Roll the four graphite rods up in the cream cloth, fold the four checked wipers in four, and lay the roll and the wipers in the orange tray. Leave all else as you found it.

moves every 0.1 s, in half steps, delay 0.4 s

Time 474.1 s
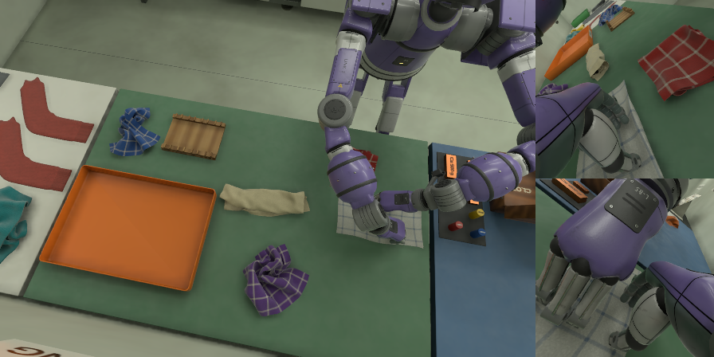C568 R591735298500600500599500486047t515516625i521578626m504578625r487579622e546674366 L594735319500600500599500486048t515485624i521422625m503422625r487421621e681666345

R500508500 L500508500
R500508500 L500508500
R500510500i500500499 L500508500
Li500499501m501500501
R500508500 Lm501499501
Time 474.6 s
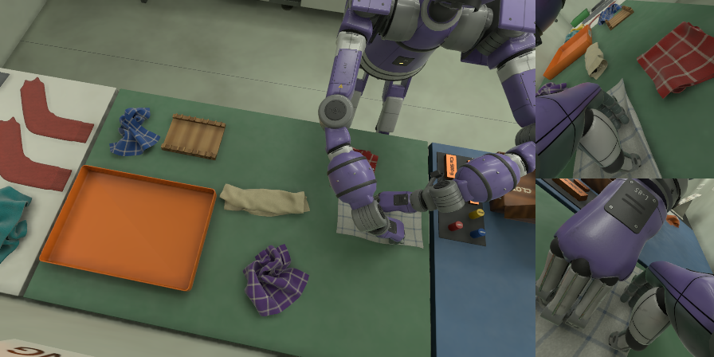C568 R591736298500600500599500486047t515516625i521578626m504578625r487579622e546675366 L594737319499600499599500486048t515485624i521422625m504422625r487421621e680667345

hold
hold
Rt500505500i500496501m500496501r500495500 Lt500495500i500505500m500505500r500505500
R500508500502500501500
Rt500505500i500496500m500495500r500495500 L502506501500500500500t500495500i500506500m500505500r500505500
R497508500t500505500i500494500m500495500r500495500 Lt500496500i500506500m500505500r500505500
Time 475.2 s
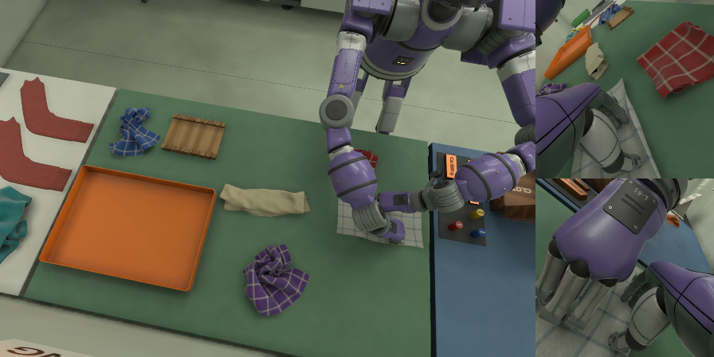C568 R591736298500600500599500486048t515515624i521578625m504578625r487579622e547675366 L594737319499600499599501486048t515485624i521423625m504422625r487421621e680667345

Rt500505500i500494500m500495500r500495500 L503508500t500496500i500506500m500505500r500505500
Ri500495500m500495500r500495500 Lt500496500i500506500m500505500r500505500
Rt500505500i500494500m500495500r500495500 L501508498501500498500t500496500i500506500m500505500r500505500
Rt500505500i500494500m500495500r500495500 Lt501495500i500506500m500505500r500505500
R500508500t500505500i500494500m500495500r500495500 L503508500t501495500i500506500m500505500r500505500
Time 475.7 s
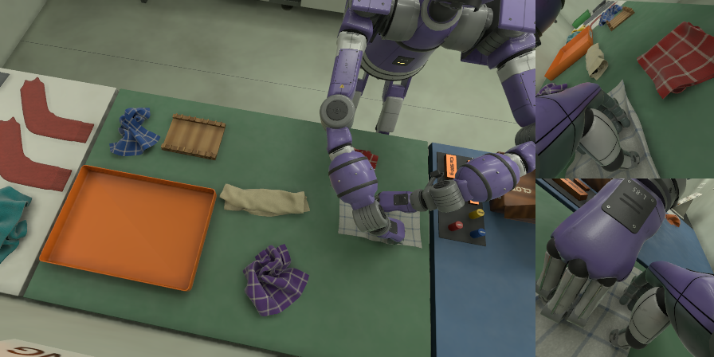C568 R591736298500600500599500486035t515520625i521571626m504571625r487571622e547674366 L594737319498600499599501486036t515480624i521430626m504430625r487429621e681667345

Rt500506500i500494500m500495500r500495500 Lt500495500i500506500m500505500r500505500
Rt500506500i500494500m500495500r500495500 L503506500t500495500i500506500m500505500r500505500
Rt500506500i500494500m500495500r500495500 Lt500495500i500506500m500505500r500505500
Rt500506499i500493499m500495500r500495500 L503508500t500495500i500506500m500505500r500505500
Rt500507499i500493499m500495500r500495500 Lt500495500i500507500m500505500r500505500
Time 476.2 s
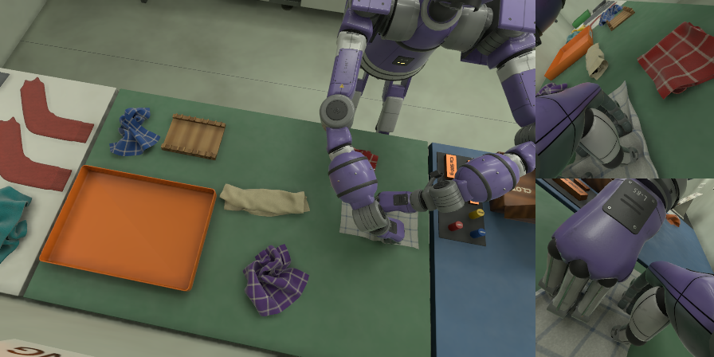C568 R591736298499600500599501486022t515526625i521563626m504563625r487563622e547674366 L594736319499600499599501486022t515475624i521438626m504437625r487437621e680667345

Ri500494500m500495500r500494500 Lt500494500i500507499m500506500r500505500
R500506500t500505500i500495500m500495500r500494500 L503508500t500494500i500508498m500506500r500505500
Rt499505500i500494499m500495500r500494500 Lt501493499m500506499r500505500
R497508500t499506500i500493499m500495500r500494500 Lt501494499i500503499m500502499r500507500
Rt500502499m500494499 Lt502489497i499505498m500503498
